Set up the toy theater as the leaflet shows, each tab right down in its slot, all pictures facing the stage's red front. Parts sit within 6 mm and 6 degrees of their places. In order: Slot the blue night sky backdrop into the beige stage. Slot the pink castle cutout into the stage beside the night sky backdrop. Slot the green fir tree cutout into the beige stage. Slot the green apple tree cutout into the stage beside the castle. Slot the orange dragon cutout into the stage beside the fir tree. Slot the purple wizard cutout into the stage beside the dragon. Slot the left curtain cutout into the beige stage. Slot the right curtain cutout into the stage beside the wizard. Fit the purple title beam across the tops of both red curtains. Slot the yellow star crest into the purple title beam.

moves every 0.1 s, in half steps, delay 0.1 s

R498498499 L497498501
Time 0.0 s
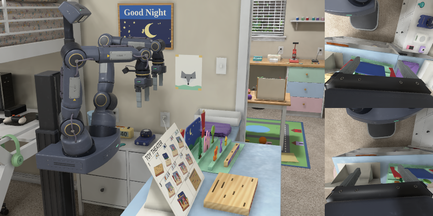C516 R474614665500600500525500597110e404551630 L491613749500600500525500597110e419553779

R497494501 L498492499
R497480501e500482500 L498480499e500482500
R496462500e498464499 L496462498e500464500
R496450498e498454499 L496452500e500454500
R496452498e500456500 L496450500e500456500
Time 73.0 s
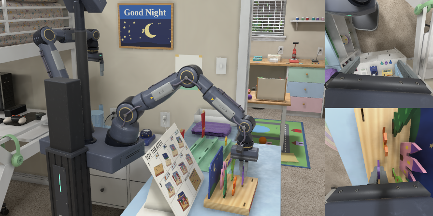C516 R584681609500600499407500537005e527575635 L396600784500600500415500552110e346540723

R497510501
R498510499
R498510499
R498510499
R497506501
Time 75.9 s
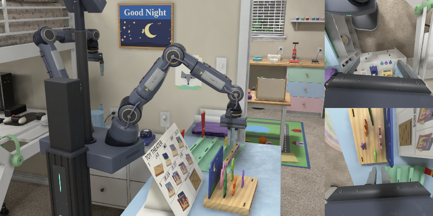C516 R573650637497600492407500538017e508551648 L396600784500600500415500552110e346540723

R455462598486502506500
R451466601486502506500
R446470598488502507500
R436474591488502507500
R425480582488502506500
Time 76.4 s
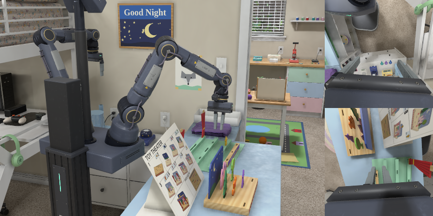C516 R561643660492598480408500539018e501546652 L396600784500600500415500552110e346540723

R412484571491500505500
R401488559493500505500
R392494548494500504500
R389500542
R397510534
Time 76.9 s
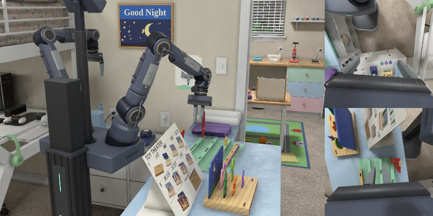C516 R534640677489595472408501539018e491542650 L396600784500600500415500552110e346540723

R408520524
R435526515
R465528508
R488524503
R496514498
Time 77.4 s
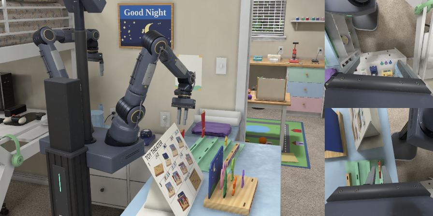C516 R520646681489596473408501539018e489541649 L395600784500600500415500552110e346540723

R499508497
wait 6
R499500497
hold
hold
hold
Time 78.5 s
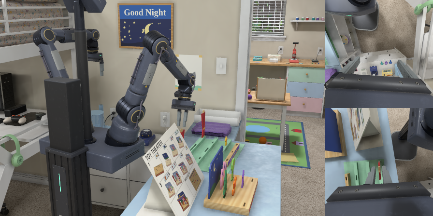C516 R520647681489596473408500539018e490541650 L396600784500600500415500552110e346540723

R500520500
R500540500
R499556497
R499556497
R498546499
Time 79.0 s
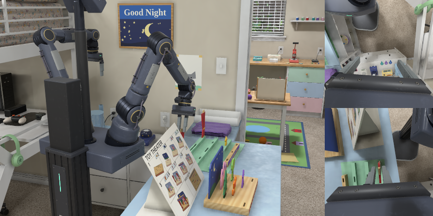C516 R520658681488595473408500539018e496543655 L396600784500600500415500552110e346540723

R498530499
R498518499
R499510497
hold
hold
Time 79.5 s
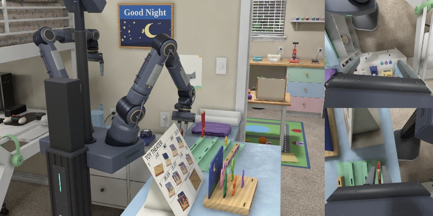C516 R520663681488595473408500540018e499545658 L396600784500600500415500552110e346540723

R498498499500500500482
hold
hold
hold
hold
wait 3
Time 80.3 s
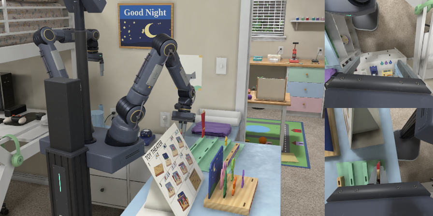C516 R520663681488595473408500540005e499545658 L396600784500600500415500552110e346540723

R498478499
R504458497
R521448493
R545452484
R574464476
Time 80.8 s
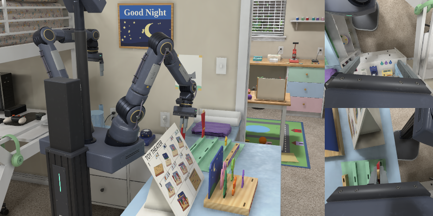C516 R525654680488596473408500540005e495543654 L395600784500600500415500552110e346540723

R595476468
R604484459
R606488456
R603492452
R601492447
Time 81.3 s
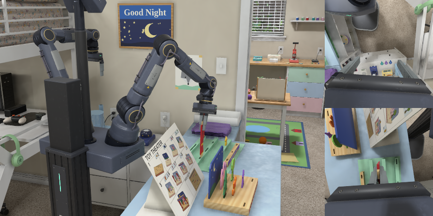C516 R551649670488595473408499540005e502547656 L396600784500600500415500552110e346540723

R598490439
R591490435
R588486427501498498500
R580482421e538532485
R571478412498498499500e535530479
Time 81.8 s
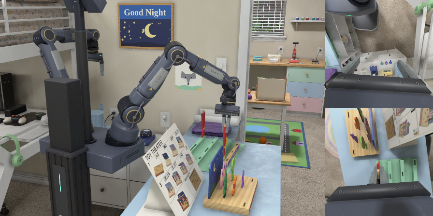C516 R575646653488596473408499539005e513554656 L396600784500600500415500552110e346540723

R562476408498498499500e532530480
R553474404
R545474397
R536474393
R526476391500498500500
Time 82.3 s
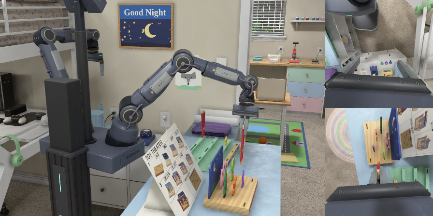C516 R589640628488595473408499538005e521562650 L396600784500600500415500552110e346540723

R515478392
R504480386
R495484386499498497500
R485490384
R474500388
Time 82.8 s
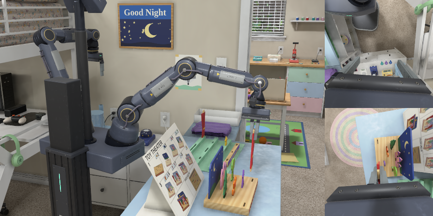C516 R590637599489596472407500537005e523568640 L396600784500600500415500552110e346540723

R465510392
R455520396
R452532406
R454546420
R462554441
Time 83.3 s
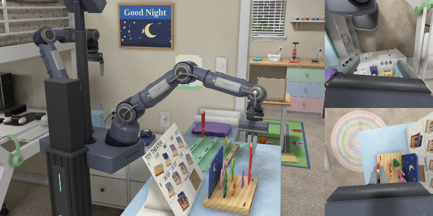C516 R580644574489596472407500537005e521571630 L396600784500600500415500552110e346540723

R474548467
R486536487
R496520498
R497512501
R497504501
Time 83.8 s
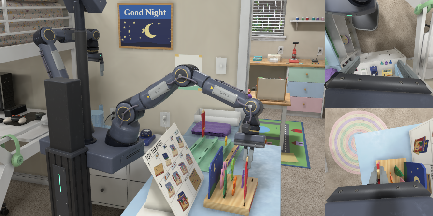C516 R577652569489595472407500537005e522573628 L396600784500600500415500552110e346540723

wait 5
R497498501
hold
hold
R497498501
R497502501
R497506501
R496510503
